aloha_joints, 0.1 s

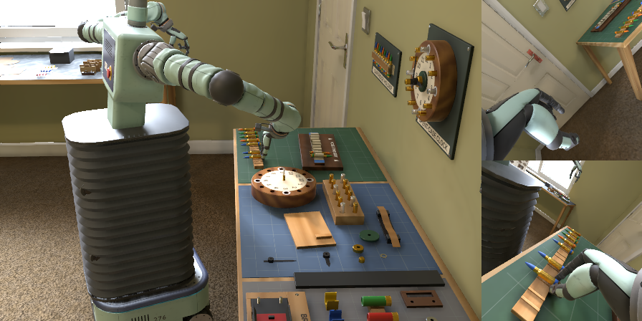R joints 47 88 -67 105 -65 58 98, 368 -316 24, -25 7 -97, 28 96 0, 2, tips 12 28 105, 13 49 107, 6 37 62. L joints -41 70 59 134 116 -80 21, 300 420 203, 0 1 -100, -94 34 0, 26, tips 13 -12 104, 13 -66 105, 5 -36 62. Torso joints 225. Base. Camera -285 -1783 753, 33 84 -42, 93 -37 -1
[-0.709, 1.220, 1.035, 2.335, 2.020, -1.393, 0.364, 0.33, 0.013, -0.012, 0.104, 0.013, -0.066, 0.105, 0.005, -0.036, 0.062, 0.824, 1.539, -1.171, 1.826, -1.129, 1.021, 1.703, 0.03, 0.012, 0.028, 0.105, 0.013, 0.049, 0.107, 0.006, 0.037, 0.062, 0.225, 0.000, 0.000, 0.000]

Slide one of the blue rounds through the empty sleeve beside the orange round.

[-0.709, 1.221, 1.035, 2.336, 2.021, -1.393, 0.365, 0.33, 0.013, -0.012, 0.104, 0.013, -0.066, 0.105, 0.005, -0.036, 0.062, 0.823, 1.538, -1.172, 1.825, -1.131, 1.019, 1.703, 0.00, 0.013, 0.031, 0.104, 0.014, 0.042, 0.104, 0.006, 0.037, 0.060, 0.225, 0.000, 0.000, 0.000]
